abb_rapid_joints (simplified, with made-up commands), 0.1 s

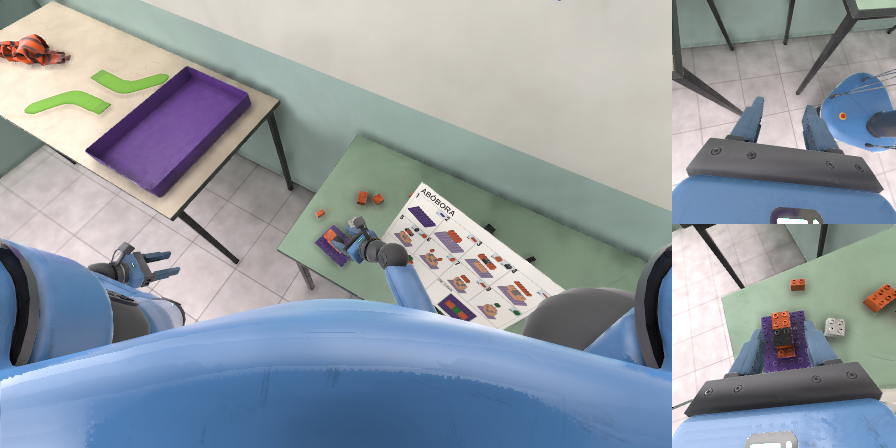R joints -19 -20 106 29 -46 139, 405 -20 90, 50 55 -67, 74 -68 0, 56. L joints 70 18 61 36 -101 59, 328 528 58, 43 -52 -74, -77 -64 0, 55. Torso joints 728. Base. Camera 90 1 891, 41 0 -91, 0 -100 0
T_ROB_R: MoveAbsJ [-19.1,-20.1,106.1,29.5,-45.7,138.8], v10, fine, tool0;
T_ROB_R: g_MoveTo 55.6;
T_ROB_L: MoveAbsJ [70.3,18.3,60.9,36.0,-101.4,59.3], v10, fine, tool0;
T_ROB_L: g_MoveTo 55.3;
Set_torso [728.0];
Set_base [0.0,0.0,0.0];

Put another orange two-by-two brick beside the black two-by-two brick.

T_ROB_R: MoveAbsJ [-9.5,-23.2,111.5,37.3,-52.7,127.1], v400, fine, tool0;
Set_base [0.3,0.1,0.0];
